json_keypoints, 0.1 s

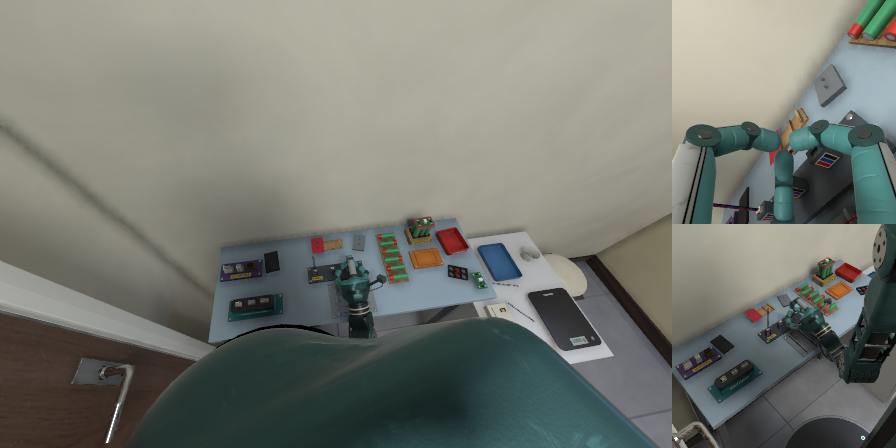R 374 -292 71, 88 -43 -19, -18 6 -98, 11, tips 0 -13 136, 13 7 136, -12 7 136. Base. Head -35 55. Camera 89 -41 824, 47 -33 -82, -57 -82 0
{"arm": {"points": [268.0, -239.9, 94.1, 376.6, -292.6, 86.2, 371.0, -290.6, 55.8], "thumb": [0.0, -12.5, 135.6], "index": [12.7, 7.3, 135.8], "middle": [-12.3, 7.1, 135.7]}, "base": [0.0, 0.0, 0.000], "head": [-0.610, 0.960]}

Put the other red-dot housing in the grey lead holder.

{"arm": {"points": [268.3, -242.9, 82.4, 376.1, -296.5, 72.6, 371.2, -294.1, 45.3], "thumb": [0.0, -12.4, 136.2], "index": [10.6, 6.3, 134.6], "middle": [-10.2, 6.0, 134.4]}}
